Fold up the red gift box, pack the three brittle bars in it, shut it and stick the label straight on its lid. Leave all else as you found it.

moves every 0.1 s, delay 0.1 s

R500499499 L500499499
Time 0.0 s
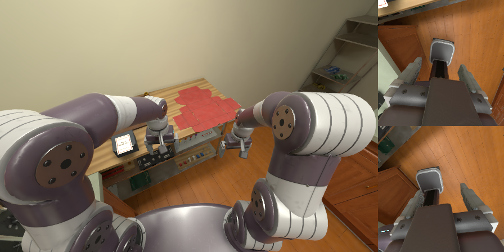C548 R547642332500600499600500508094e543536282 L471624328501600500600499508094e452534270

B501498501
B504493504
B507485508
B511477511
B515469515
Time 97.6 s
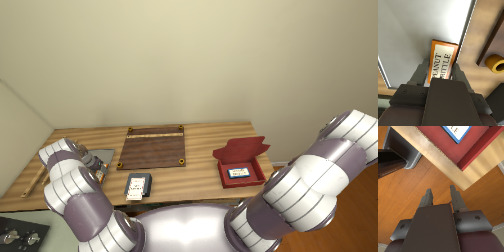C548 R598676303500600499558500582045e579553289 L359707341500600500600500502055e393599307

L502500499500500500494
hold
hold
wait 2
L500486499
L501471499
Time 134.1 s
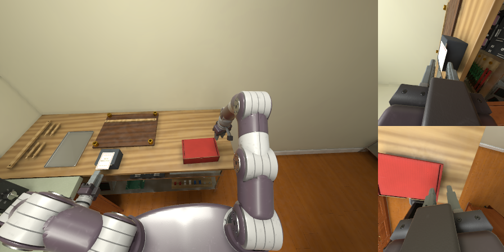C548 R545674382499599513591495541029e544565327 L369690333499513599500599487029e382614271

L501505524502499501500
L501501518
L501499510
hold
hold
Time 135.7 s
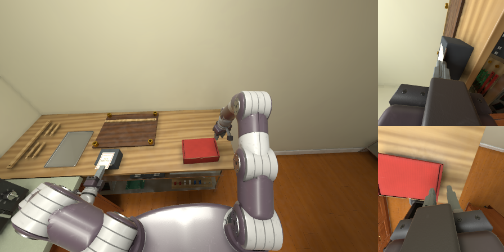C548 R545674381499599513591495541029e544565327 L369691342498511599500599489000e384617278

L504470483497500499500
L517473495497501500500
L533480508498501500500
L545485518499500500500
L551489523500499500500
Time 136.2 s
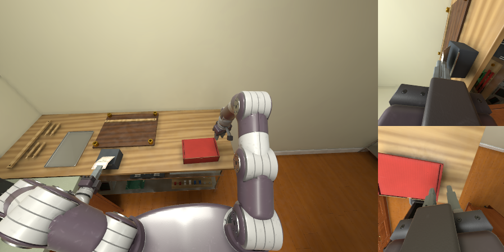C548 R545674382499599513591495541029e544565328 L375678338498517599501599483000e387601277

L554492525500499500500
L554495526500499500500
L553497526500499500500
L552499527500499501500
L552499527500498501500
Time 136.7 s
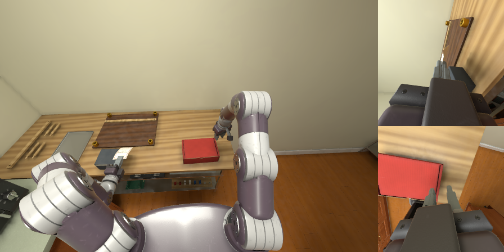C548 R545674381499599513591495541029e544565327 L402675351496518598501598482000e404596295

L553499526
L554498524500499500500
L555498522500499500500
L556499518
L557500515
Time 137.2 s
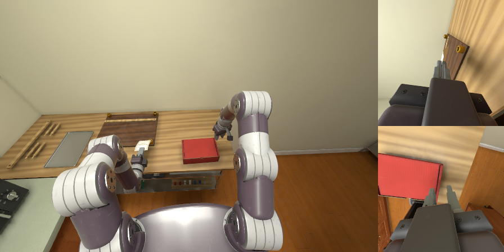C548 R545674381499599513591495541029e543565327 L430675365493518598502598482000e433596311

L558500511500499500500
R498499499500501500500 L559500508
R490501502500505501500 L559501504500500501500
R479503505500509501500 L559501501
R468504508500514502500 L558501500
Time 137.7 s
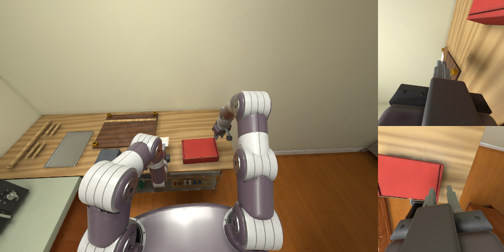C548 R543675382499599513592496538029e542565327 L460675371492518598502598482000e464597311

R462505510499517502500 L558501499500500500500
R463505509499516502500 L558501499
R469505508500513502500 L558500499
R477503506500510502500 L557500499
R484501504500508502500 L555501499
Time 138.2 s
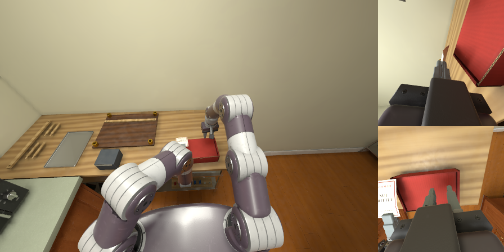C548 R527678387500599512599499513029e533571330 L491676371491518598502598482000e488599303

R491500501 L549501499
L541500499
L530500499
L522500499
L511499499
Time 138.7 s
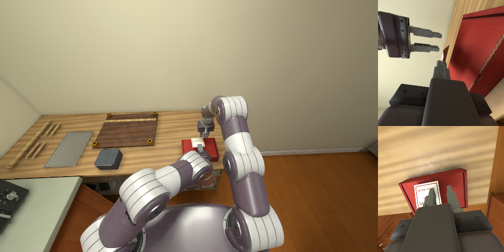C548 R523678388499599512600500506029e530573331 L514677371492518598502598482000e500603297

L503499499
L499499499501500500500
hold
hold
hold
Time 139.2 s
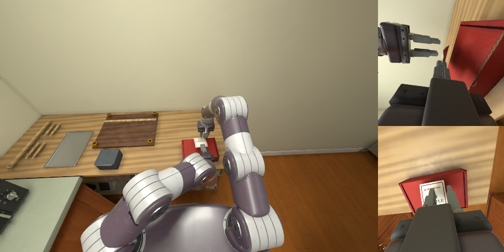C548 R523678388499599512600500506029e530573331 L518677371492517598502598483000e502604296

hold
R498499499
R497499499 L498498499
hold
L498499499
hold
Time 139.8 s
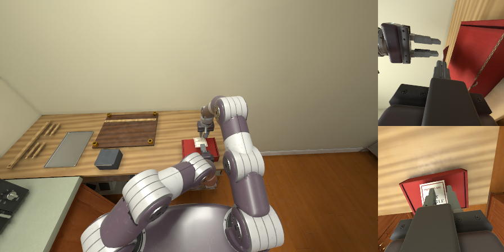C548 R522678388499599512600500506029e530573331 L517677371492517598502598483000e501604296

hold
R492506496 L499506495
R484513494 L498514491
R481519493500499500500 L498519490
R484522495 L498520491
R491524497 L499517493
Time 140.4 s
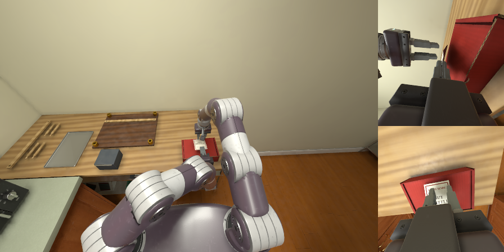C548 R517683387499599512600500507029e527576332 L517682369492517598502598483000e502608295

R496523498 L500512495
R499516499 L500506498
R499510499 L500501501
R499504499 L499499501
R499503498
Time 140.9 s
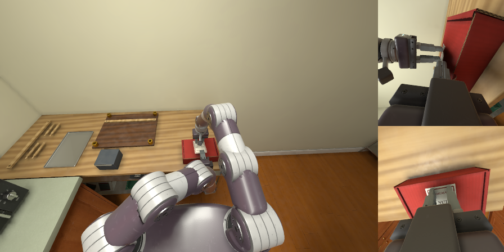C548 R515693386499599512600500507030e525583334 L517688367492517598502599483000e503614295

hold
hold
R499503499 L499498499500499501500
L499497499500499501515
L499496498
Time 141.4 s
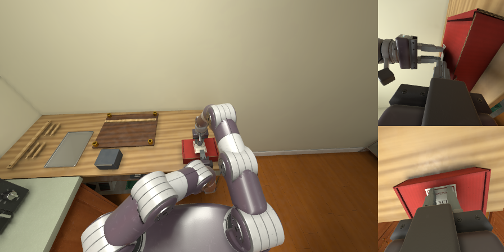C548 R515694387499599512600500507030e525583335 L517688368491517598502598483000e503614295

R499502498 L499495495500500500512
R499494498 L497495487
R500486494 L494493478
R501484481 L482491476
R502490469 L470488479499500500506
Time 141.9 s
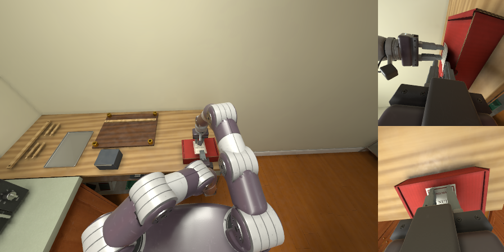C548 R515692385499599512600500507029e525581333 L516686362491518598501598482016e504610292

R501502474 L461489485
R500512488 L457489492499499499505
R499515497 L455488499
R499512500 L456485502499499500510
L458483502498499500500
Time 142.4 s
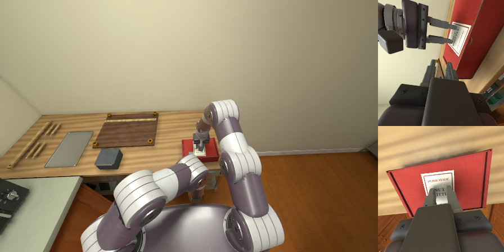C548 R516693377499599512600500507029e525578333 L498680357491520598502598481027e497601294

R500502498 L459481502498500500514
R500494497 L460480504
R500486493 L461480505499499500513
R501484481 L464481505499499500500
R502491468 L468483503499499500510
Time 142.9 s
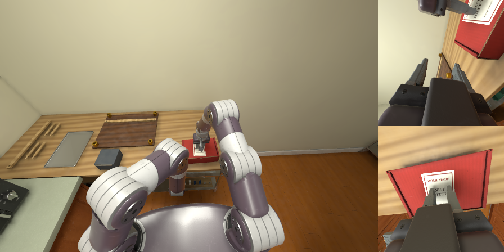C548 R516692376499599512600500507029e525576331 L477671359491523597502597477064e482589301

R502503473 L475487501499500500500
R501512487 L483491501499500500506
R500515497 L491495502
R500512500
R500506500
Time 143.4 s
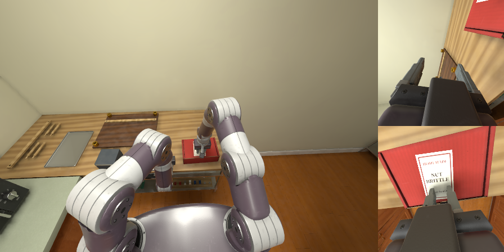C548 R517694367499599512600500507029e524573330 L465665361491525596502597475080e471582304

hold
hold
R501502498
R502491498
R506477498500499500500
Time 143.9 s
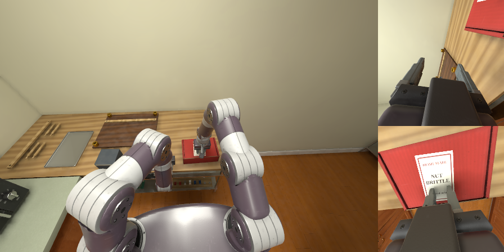C548 R517694368499599512600500507029e524574330 L465665361491525597502597475080e471583305

R520463500500498499500
R536460500499496499511
R550466502498495499500
R558474504498494499514
R561478504498494499500
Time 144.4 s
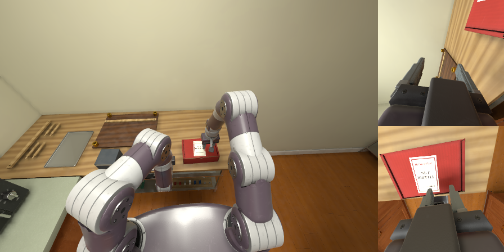C548 R530679368499599511599500512040e534562324 L465665361491525597502597475080e471582304

R560479504498494499513
R553481502498495498500
R544484502499495498513
R533487501499496498500
R524491500499498499500
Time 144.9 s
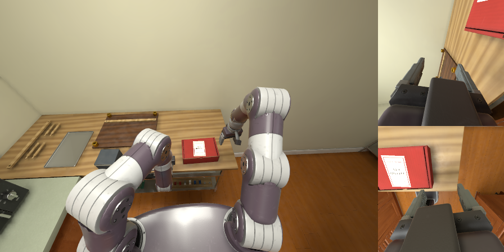C548 R557669370499600508597499522080e550558320 L465665361491525597502597475080e470582304

R513495500
hold
R500498499
hold
hold
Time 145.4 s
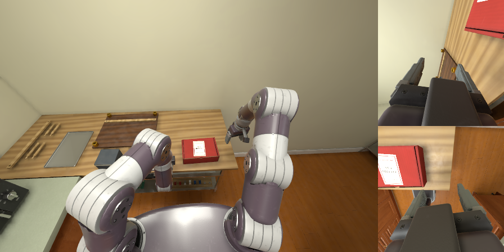C548 R564667370499600507597499524080e554558320 L465665361491525596502597475080e471582304

hold
hold
hold
hold
hold
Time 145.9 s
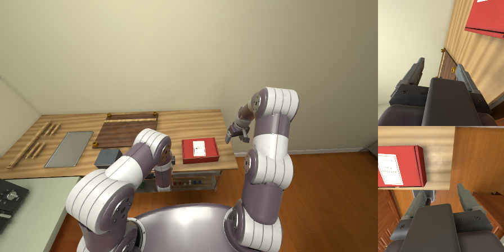C548 R564667370499600507597499524080e554558320 L465665361491525596502597475080e471582304

hold
hold
hold
hold
hold
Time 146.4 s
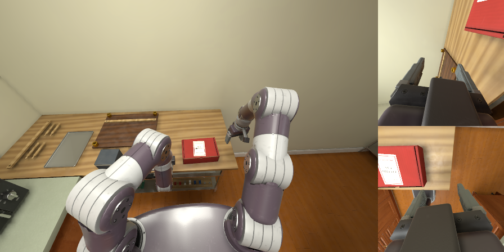C548 R564667370499600507597499524080e554558320 L465665361491525596502597475080e471582304

done
